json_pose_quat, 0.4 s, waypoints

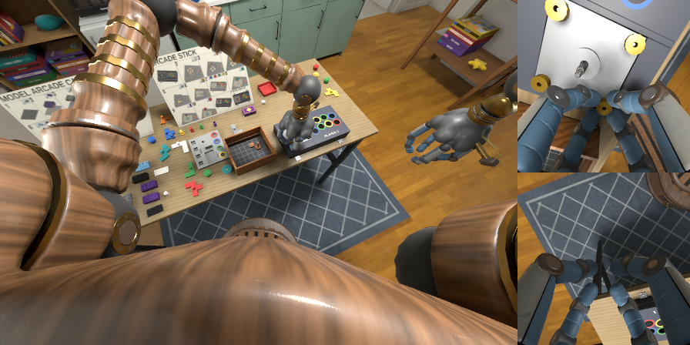R 448 -524 999, 0 0 -100, 55 84 0, 30, tips 0 -25 178, 25 0 179, 0 25 179, -24 0 178. L 540 -102 872, 4 -1 -100, 12 -99 2, 19, tips 0 19 178, 19 0 178, 1 -19 178, -20 -1 178. Base. Camera 84 -7 1523, 41 5 -91, 11 -99 -1
{"right": {"position": [0.448, -0.524, 0.999], "rotation": [0.002, 0.286, 0.958, 0.001], "gripper": 0.030, "thumb": [0.000, -0.025, 0.178], "index": [0.025, 0.000, 0.179], "middle": [0.000, 0.025, 0.179], "ring": [-0.024, 0.000, 0.178]}, "left": {"position": [0.540, -0.102, 0.872], "rotation": [0.007, 0.998, 0.060, 0.020], "gripper": 0.019, "thumb": [0.000, 0.019, 0.178], "index": [0.019, 0.000, 0.178], "middle": [0.001, -0.019, 0.178], "ring": [-0.020, -0.001, 0.178]}, "base": [0.000, 0.000, 0.000]}

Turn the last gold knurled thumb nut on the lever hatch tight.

{"right": {"rotation": [0.001, 0.290, 0.957, 0.001], "index": [0.025, 0.000, 0.178]}, "left": {"position": [0.540, -0.102, 0.881], "rotation": [0.008, 0.994, 0.108, 0.022], "gripper": 0.025, "thumb": [0.000, 0.021, 0.178], "index": [0.021, 0.000, 0.177], "middle": [0.001, -0.022, 0.177], "ring": [-0.022, -0.001, 0.178]}, "base": [0.000, -0.001, -0.001]}
